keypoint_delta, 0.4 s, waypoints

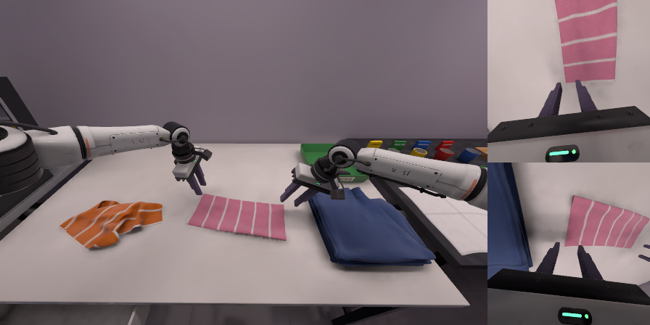R 170 488 367, -32 94 15, -94 -34 10, 46. L -172 495 435, 9 99 9, -18 10 -98, 36. Base. Head 0 40. Camera 1377, 0 64 77, 100 0 0

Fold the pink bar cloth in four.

R526441480533501482534517509 L498476486460499498505506479 B500500500
